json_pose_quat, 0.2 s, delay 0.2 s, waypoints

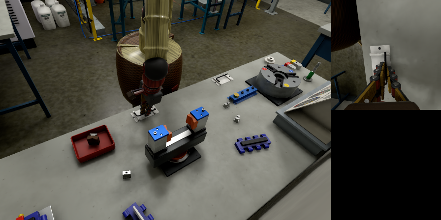R 280 -332 34, -21 7 -97, 92 -33 -22, 4. Camera 684 -769 692, -39 56 -73, 78 63 7
{"arm": {"position": [0.280, -0.332, 0.034], "rotation": [0.089, -0.811, -0.574, 0.068], "gripper": 0.004}}

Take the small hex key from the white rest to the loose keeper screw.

{"arm": {"position": [0.311, -0.326, 0.111], "rotation": [-0.015, -0.857, -0.508, 0.088], "gripper": 0.000}}
